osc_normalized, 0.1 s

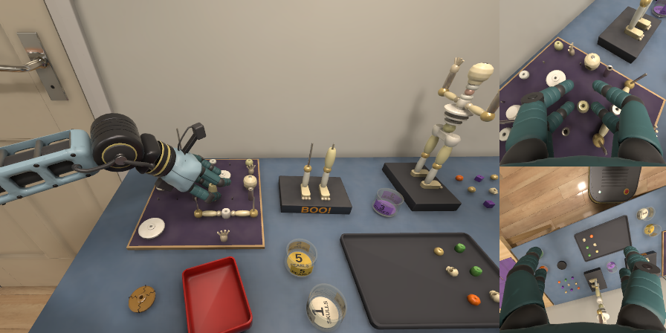R 381 -280 298, 0 0 -100, 0 100 0, 112, tips 19 -66 131, 19 66 131, -19 66 131, -19 -66 131. L 484 235 54, 57 -39 -72, -56 -83 0, 25, tips 19 21 131, 19 -20 131, -19 -21 131, -19 21 131. Base. Head 20 37. Camera 134 30 402, 75 27 -61, 34 -94 0

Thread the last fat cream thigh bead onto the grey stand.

[0.000, 0.000, 0.000, 0.000, 0.000, 0.000, -1.00, 0.000, 0.000, 0.000, 0.000, 0.000, 0.000, 0.000, 0.000, 0.000, 0.000, 0.000, 0.000, 0.000, 0.000, 0.000, 0.000, 0.000, 0.000, 0.73, 0.000, -0.006, 0.000, 0.000, 0.000, 0.000, 0.000, 0.000, 0.000, 0.000, 0.000, 0.000, 0.000, 0.000, 0.000, 0.000, 0.000]
